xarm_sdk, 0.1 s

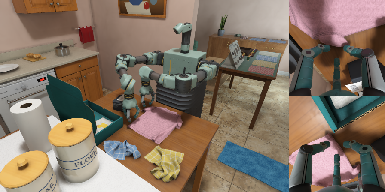R 577 -75 53, 0 0 -100, -87 -50 0, 40, tips 0 -28 146, 24 14 146, -25 14 147. L 386 -96 57, 0 0 -100, 98 20 0, 40, tips 0 28 146, 24 -14 146, -24 -14 146. Base. Camera 1210 536 710, -68 -54 -50, -61 79 -1
right.set_servo_cartesian([577.4, -75.5, 53.2, -179.9, 0.1, -60.2])
right.set_gripper_position(241)
right.move_thumb(0.0, -28.3, 146.4)
right.move_index(23.9, 13.9, 146.3)
right.move_middle(-24.6, 14.5, 146.6)
left.set_servo_cartesian([385.6, -96.1, 56.7, -179.8, -0.2, 101.6])
left.set_gripper_position(241)
left.move_thumb(0.0, 28.4, 146.4)
left.move_index(24.2, -14.4, 146.3)
left.move_middle(-24.1, -14.1, 146.2)
base.move(0.0, 0.0, 0.0)

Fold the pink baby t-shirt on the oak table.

right.set_servo_cartesian([577.5, -75.2, 39.8, -180.0, 0.0, -60.2])
right.set_gripper_position(240)
right.move_index(23.9, 13.8, 146.4)
right.move_middle(-24.4, 14.4, 146.6)
left.set_servo_cartesian([385.7, -97.0, 42.4, -179.9, -0.1, 101.5])
left.move_thumb(0.0, 28.2, 146.4)
left.move_index(24.0, -14.4, 146.3)
left.move_middle(-24.2, -14.2, 146.1)
base.move(0.0, -0.2, 0.0)
